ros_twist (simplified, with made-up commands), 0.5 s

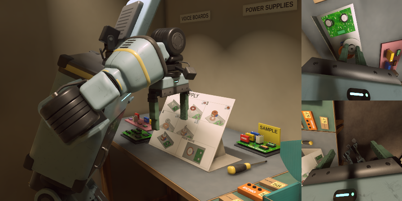R 368 -370 298, 0 0 -100, -57 -82 0, 110. L 358 566 88, 0 -2 -100, -98 -20 0, 21. Base. Camera 444 -1173 518, -15 97 -20, 99 15 -5

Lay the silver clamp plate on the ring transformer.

right_twist: {linear: {x: 0.000, y: 0.000, z: 0.000}, angular: {x: 0.00, y: 0.00, z: 0.00}}
right_gripper: {position: 0.110}
left_twist: {linear: {x: 0.008, y: 0.014, z: -0.011}, angular: {x: 0.01, y: 0.00, z: -0.08}}
left_gripper: {position: 0.009}
cmd_vel: {linear: {x: 0.000, y: 0.000}, angular: {z: 0.000}}
